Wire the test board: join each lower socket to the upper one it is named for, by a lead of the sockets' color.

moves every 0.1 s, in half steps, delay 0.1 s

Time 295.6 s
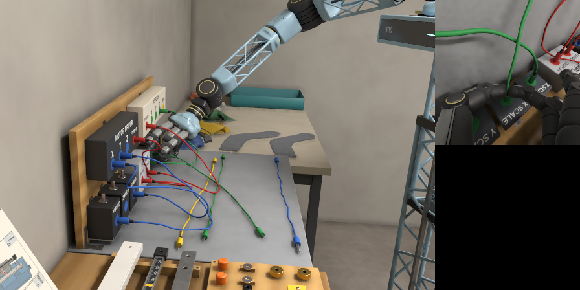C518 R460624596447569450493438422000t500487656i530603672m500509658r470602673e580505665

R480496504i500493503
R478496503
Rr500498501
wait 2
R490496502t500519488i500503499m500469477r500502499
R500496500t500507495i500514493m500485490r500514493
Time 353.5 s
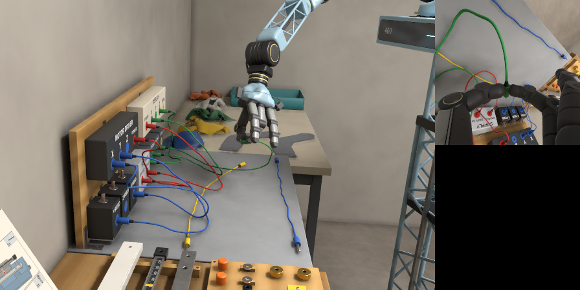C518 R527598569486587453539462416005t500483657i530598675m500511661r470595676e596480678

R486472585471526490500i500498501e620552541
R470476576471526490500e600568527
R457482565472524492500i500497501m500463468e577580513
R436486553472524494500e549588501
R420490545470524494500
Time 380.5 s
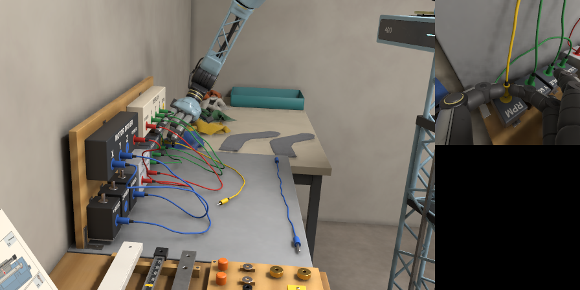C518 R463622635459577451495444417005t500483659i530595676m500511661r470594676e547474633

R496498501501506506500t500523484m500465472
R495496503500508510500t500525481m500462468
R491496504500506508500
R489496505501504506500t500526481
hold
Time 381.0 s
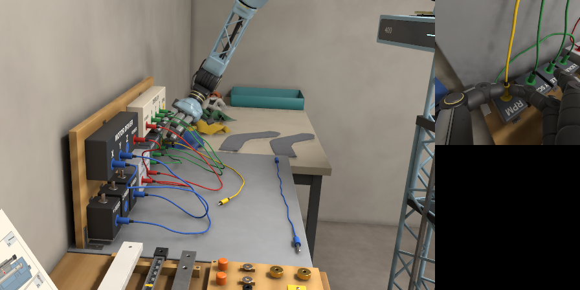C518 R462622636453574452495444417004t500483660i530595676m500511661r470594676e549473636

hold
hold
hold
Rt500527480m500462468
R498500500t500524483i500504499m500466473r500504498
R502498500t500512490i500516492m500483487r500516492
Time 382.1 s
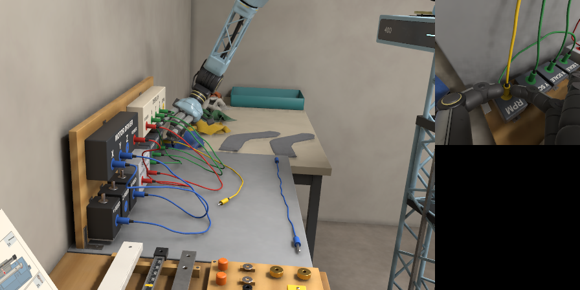C518 R463621636452574454494445417015t500480658i530619662m500517660r470619662e549472637

R510510490500514518500r500509491e544508558
R505508493501512514500i500505496m500499500r500505495e535512547
Rr500500499e517504521
Ri500503497r500496504
hold
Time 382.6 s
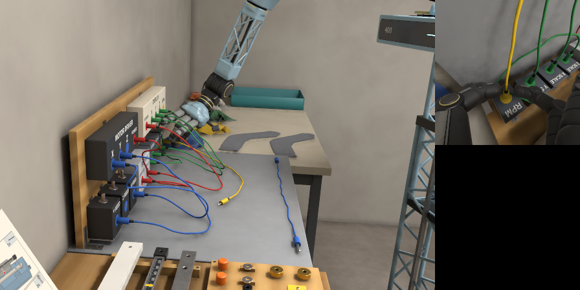C518 R465623634442570458493444417020t500477658i530624657m500520660r470629653e556472646

R500500500t500502500m500499500
R498502500t500505500m500495500r500498502
R493504497
Rt500504500m500495500
R498502498t500503500m500495500
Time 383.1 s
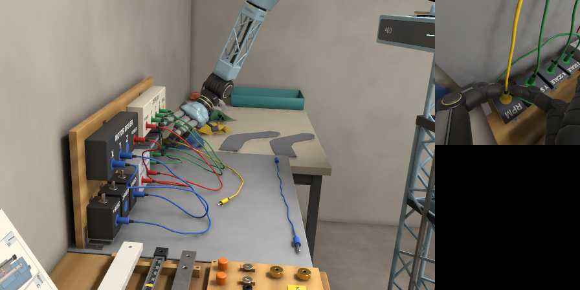C518 R464623634442570458493444417013t500481658i530625656m500517660r470625657e556473646

R500500500t500503500m500495500
Rt500504500m500495500
Rt500499500m500495500
Rt500503498i500499501m500494497
R496498501t500512493i500493506m500482489r500496503
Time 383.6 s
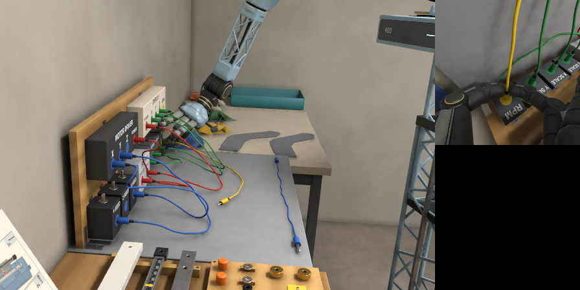C518 R464624634442570458493444417004t500484658i530625656m500511660r470625657e556473646

R490496502t500520487m500472479r500493506
R486496503t500522485i500493506m500468474r500492506
R482496502t500522485i500492506m500467473r500492506
R478496501i500492506r500492506
R474494502i500492506m500467474r500492505
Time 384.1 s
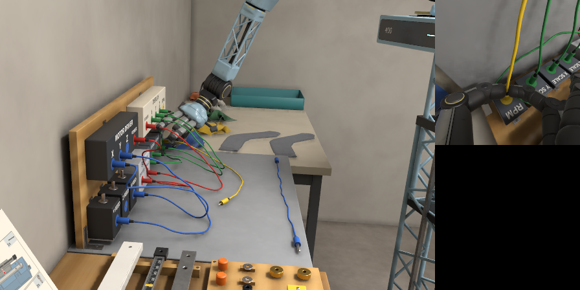C518 R463624634442570458493444417000t500486656i530617664m500509658r470616664e555474645

R476494501i500492505r500492505
Ri500492505r500492505
Ri500493504r500492505
Ri500493504r500492505
Ri500494503r500492504
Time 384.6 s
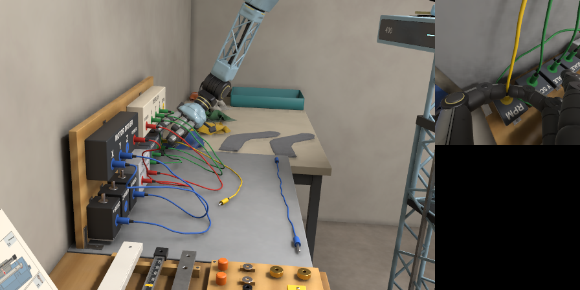C518 R462624634442570458493444417000t500487656i530605672m500509658r470605671e555475644

hold
R478490503i500496502
R476488503i500496501r500497501
hold
hold
R488490503t500519488i500502499m500470478r500502499
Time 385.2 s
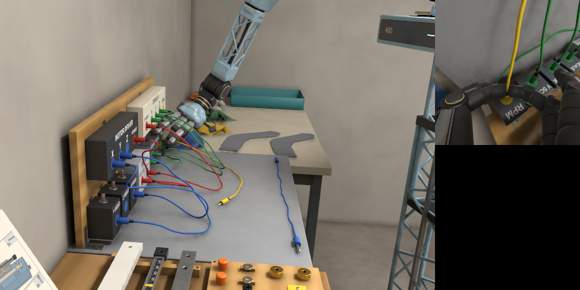C518 R462624634442570458492444417000t500486656i530595676m500509658r470595676e555474644

R500492500t500508495i500512494m500485490r500514493
R502494500t500494501i500522487m500505500r500522487
Rt500490502i500521487m500513502r500520488
Rt500489502i500515489m500515502r500516489
Rt500491502i500510492r500511491
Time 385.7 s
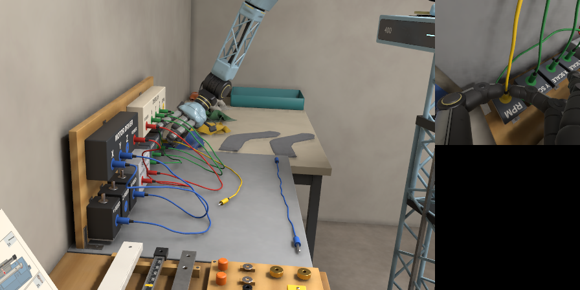C518 R462623634442570458493444417013t500480657i530616664m500516659r470617664e555473645

Rt500496500i500507495m500504500
R502498500t500500499r500505495
R515490505t500501500m500499500e514488515
R533482509
R552474513505500497500
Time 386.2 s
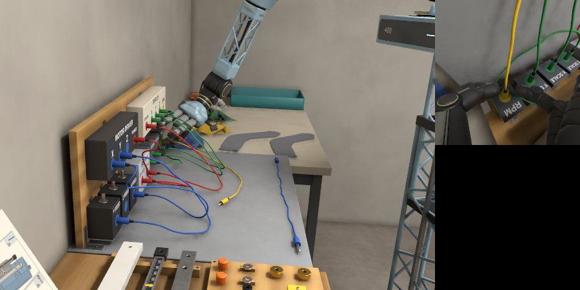C518 R464622635442570458493445417025t500475658i530625657m500523660r470622659e556472645

R564468510511498495500
R575464504515496495500
R584464501519494494500e535420517
R593466495519490492500e536422514
R597472484517486492500
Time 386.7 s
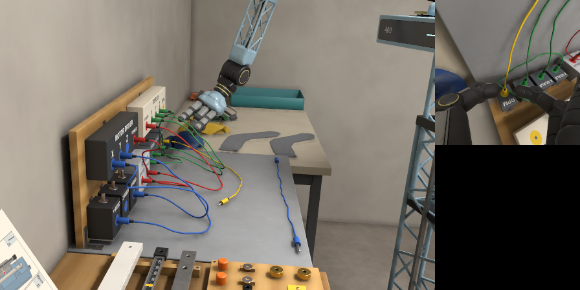C518 R484613637446577466493456410024t500475658i530625657m500522660r470622659e564456651

R600478469517482492500
R602484461515478493500
R601486455513476493500
R600486453513476493500
R596488443515474493500
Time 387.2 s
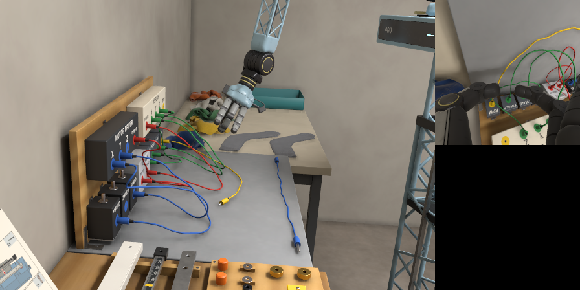C518 R511609628456584469508469405024t500475658i530625657m500522660r470622659e571440653

R589490433515472495500
R573494416515468495500
R556498403513466495500
R535502394512466497500
R518504389510466498500
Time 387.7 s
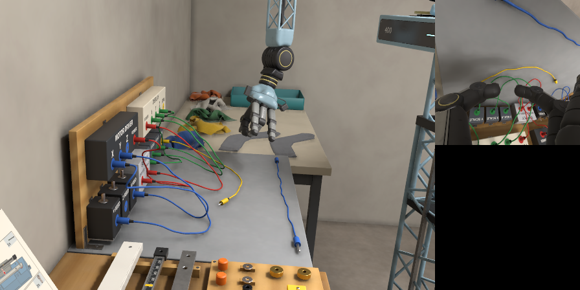C518 R531607608468590470533481407024t500475658i530625657m500522660r470622659e563430638

R503506387510466498500e435498392
R497508386508468500500e440500388
R493508387508468500500e445502383
R491508389508468500500e453502382
R486510392509470502500e459504382
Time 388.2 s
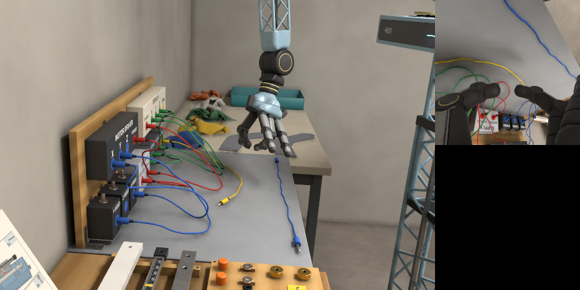C518 R531608578477592469559488420024t500475658i530625657m500522660r470622659e546429608

R481512396507472503500e466508387
R470516402507474503500e473512397
R461522410507476503500e477518409
R453526420507478503500
R447526430507482503500
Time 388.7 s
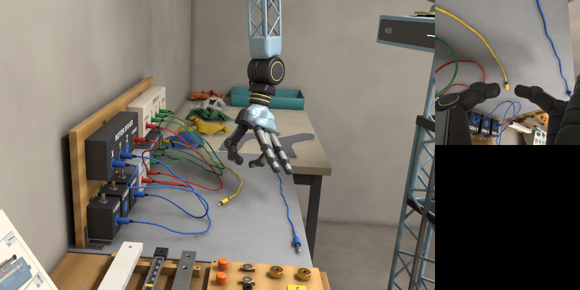C518 R523613552482594470577494437024t500475658i530625657m500522660r470622659e537432580

R447524436505484503500
R455522445503486503500
R472514467
hold
hold
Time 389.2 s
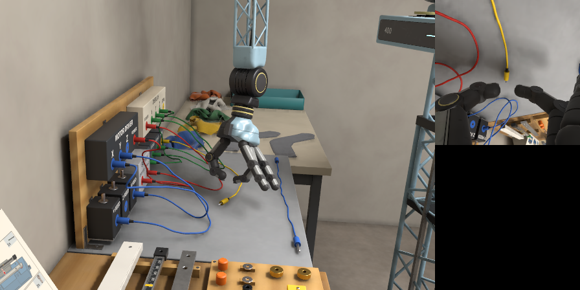C518 R512618539484595472584498446024t500475658i530625657m500522660r470622659e534438568

hold
hold
hold
R496526493
R495550485
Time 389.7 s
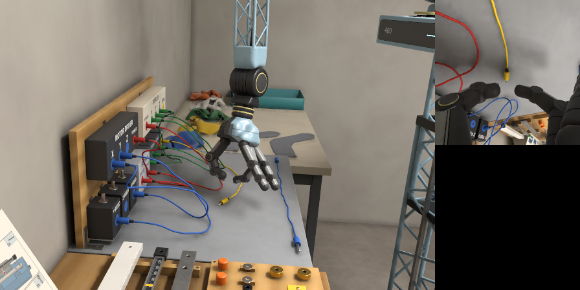C518 R512619539484594471584498446024t500475658i530625657m500522660r470622659e534438568

R494560483502502500500
R495552489
R499542494
R498532498
R500518500
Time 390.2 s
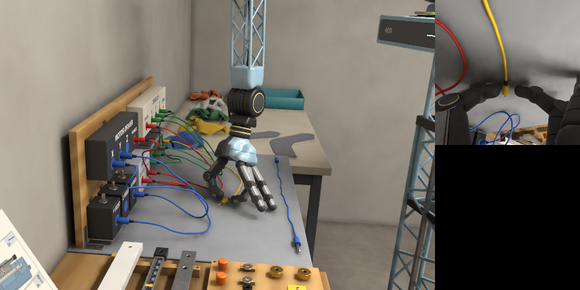C518 R511632536484595472584498445024t500475658i530625657m500522660r470622659e530451562

Ri500499501
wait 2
Rt500502501m500497500r500503497
Rt500504501m500495500
hold
Rm500495500r500503497
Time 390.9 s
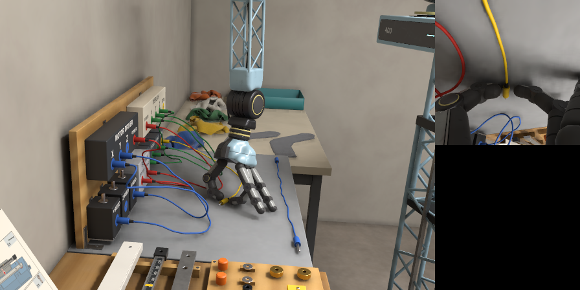C518 R511633536484595472584498445020t500477657i530627655m500520660r470622660e530452562

Rt500503501m500495500
hold
Rt500503501m500495500
Rt500503501m500495501
Rt500500501m500500501
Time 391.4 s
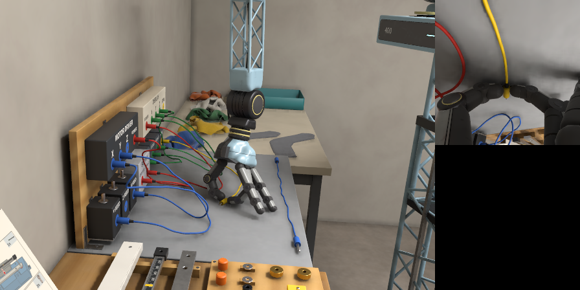C518 R511633536484595472584498445009t500481657i530627655m500514660r470621661e530452561

Rt500506496i500496503m500488492r500502498
Rt500515491i500493506m500475482r500499501
Rt500521486m500467473r500495504
Ri500493506r500493505
Rt500522486i500493506m500466473r500492506
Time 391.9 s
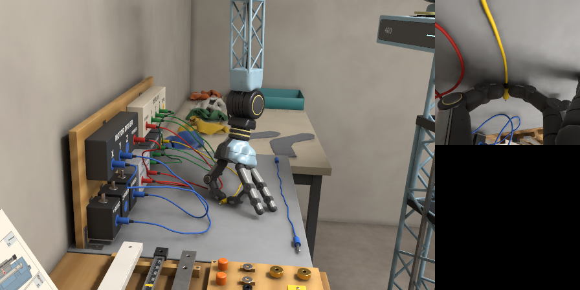C518 R511633536485595472584497445005t500483656i530626656m500511659r470618663e530453562

Rm500466474r500492505
Ri500493506r500492505
Ri500493506m500466473r500494504
Rr500493504
hold
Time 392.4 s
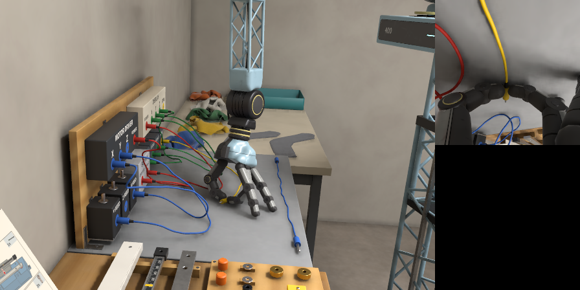C518 R511633536485595472584497445004t500483656i530625656m500511659r470606671e530453563

hold
R500496500r500497501
R501478504
R503464505i500493506m500466472r500497501
R505456505t500521487i500492506m500468474r500495502
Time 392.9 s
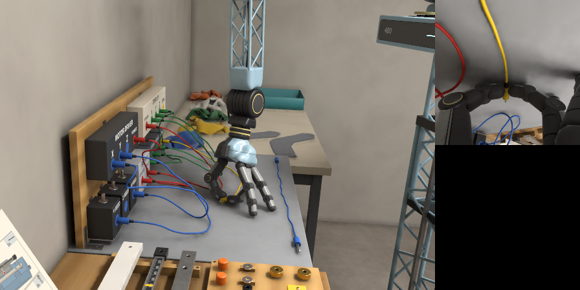C518 R511631536485595472583497445004t500484657i530621660m500510660r470599674e530451563

R503466503t500518489i500492506m500472479r500493503
Rt500514491i500492506m500476483r500491504
R500498502t500511494i500492505m500480487r500492503
Rt500510495i500492505m500483489r500497501
Ri500492505r500502499
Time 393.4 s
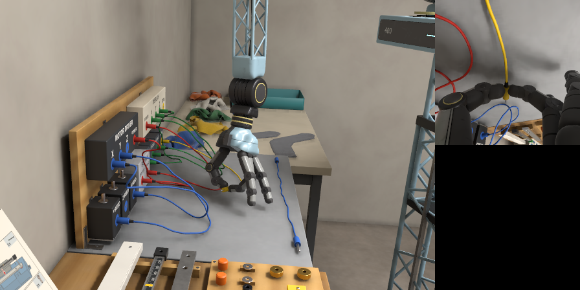C518 R512625537484595472584498445004t500483657i530610668m500511660r470590678e532444562

Ri500492505r500504498
Ri500492504r500504498
hold
R508486506500502498500e503488524
R522462516497504495500i500497501r500502500e510466555
